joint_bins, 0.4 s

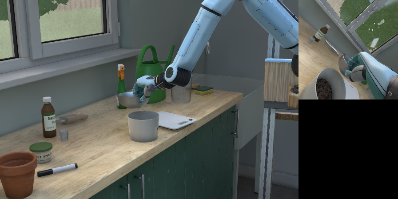R joints 58 40 -10 114 67 -48 -35, 316 -703 159, -34 -38 -86, -28 -83 48, 0, tips 17 45 122, 20 62 125, 4 54 126, -12 52 121, -28 56 109. Torso joints 755. Camera 1859 -144 594, -92 -31 -26, -32 95 -2

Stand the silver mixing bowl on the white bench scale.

137 132 122 136 163 108 132 0 127 128 128 128 128 128 128 128 128 128 128 128 128 128 128 128
